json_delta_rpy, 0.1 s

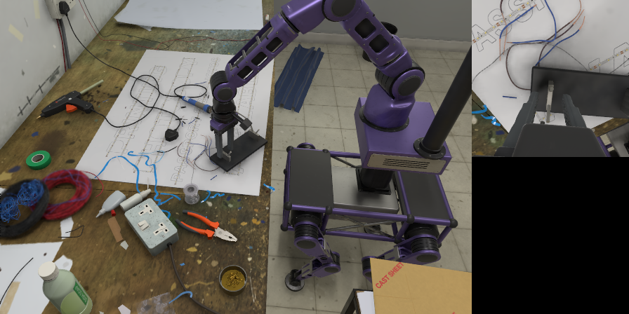R 522 171 55, 0 0 -100, -59 -81 0, 36. Camera 380 970 860, 9 -69 -72, -99 -13 0

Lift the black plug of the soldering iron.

{"arm": {"position": {"x": 1.0, "y": -0.7, "z": 13.2}, "rotation": {"roll": -0.6, "pitch": -1.0, "yaw": 4.0}, "grip": 0.50}}
